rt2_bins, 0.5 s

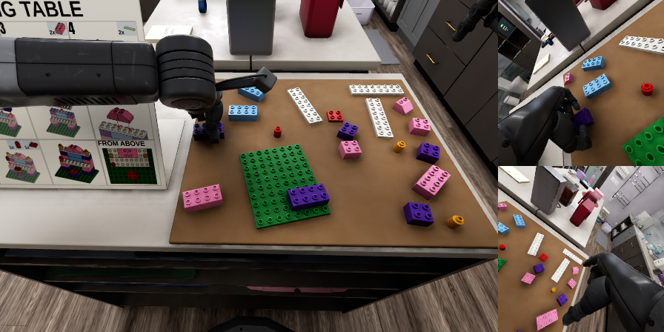R 481 -288 223, 0 0 -100, 100 0 0, 72, tips 15 -12 123, 15 105 124, 7 44 74, -10 40 66, -22 39 60. L 540 87 23, 0 1 -100, -99 -12 0, 19, tips 17 -23 106, 17 -71 107, 6 -44 74, -10 -40 66, -21 -39 60. Base. Head 2 42. Camera 170 2 387, 60 3 -80, 3 -100 -1

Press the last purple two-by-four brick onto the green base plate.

0 128 128 128 128 128 128 64 128 128 128 128 128 128 128 128 128 128 128 128 128 128 128 128 128 127 128 128 128 224 129 126 129 129 131 129 129 128 129 128 128 128 127 128 129 128 128 128 128 128
